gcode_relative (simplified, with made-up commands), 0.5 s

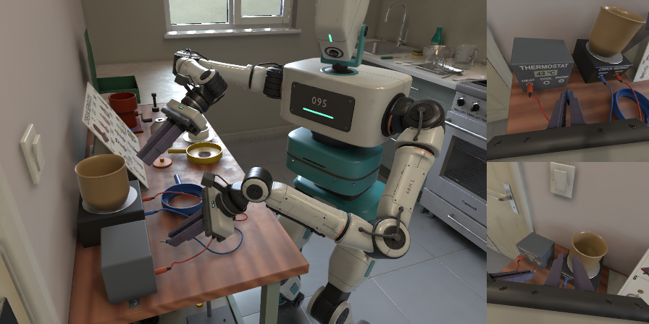R 569 -207 215, 82 -5 -58, -6 -100 0, 22. L 588 -70 53, 49 -57 -66, -53 -79 30, 9. Base. Camera 911 507 616, -61 -64 -48, -73 68 1

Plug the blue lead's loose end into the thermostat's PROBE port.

T2 G91 G1 X6.1 Y3.1 Z-1.8 A-1.4 B1.8 C8.5 S0.1
